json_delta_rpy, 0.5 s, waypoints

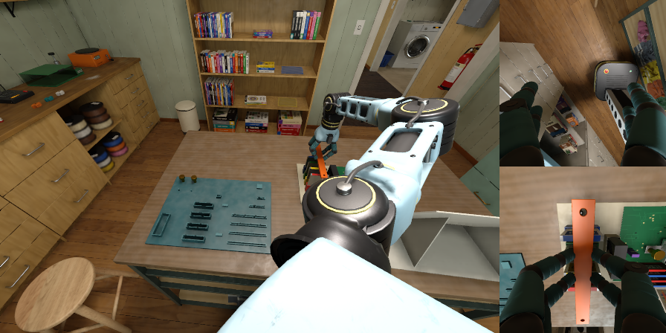R 205 -722 153, 0 1 -100, -87 -49 -1, 17, tips 19 -16 130, 19 17 131, -19 17 131, -19 -17 130. L 300 357 230, 0 0 -100, 0 -100 0, 112, tips 19 66 131, 19 -66 131, -19 -66 131, -19 66 131. Base. Head -55 44. Camera 98 -69 660, 41 -59 -70, -82 -57 0

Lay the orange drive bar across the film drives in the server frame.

{"right": {"position": {"x": 2.3, "y": 1.7, "z": -2.6}, "rotation": {"roll": -0.3, "pitch": 0.5, "yaw": 0.5}, "grip": 0.03, "thumb": {"thumb_x": 0.0, "thumb_y": 20.9, "thumb_z": -9.9}, "index": {"index_x": 0.0, "index_y": -32.9, "index_z": -18.6}, "middle": {"middle_x": 0.0, "middle_y": -31.8, "middle_z": -17.8}, "ring": {"ring_x": 0.0, "ring_y": 30.8, "ring_z": -17.0}}, "left": {"position": {"x": 0.1, "y": -0.1, "z": 0.0}, "rotation": {"roll": -0.1, "pitch": 0.0, "yaw": 0.0}}, "base": {"forward": 0.0, "left": -0.1, "turn_left": 0.0}}
